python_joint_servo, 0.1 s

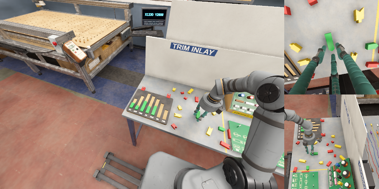R joints 53 -68 25 114 -14 47 156, 479 -43 24, 1 -1 -100, 46 -89 1, 40. Torso joints 705. Base. Camera 12 196 680, 60 23 -77, 35 -94 0
arm.servo_j([0.924, -1.186, 0.442, 1.986, -0.237, 0.828, 2.725])
arm.gripper.move(0.040)
torso.move(0.705)
base.move(0.000, 0.000, 0.000)

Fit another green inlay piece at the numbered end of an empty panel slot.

arm.servo_j([0.928, -1.190, 0.456, 1.993, -0.230, 0.800, 2.734])
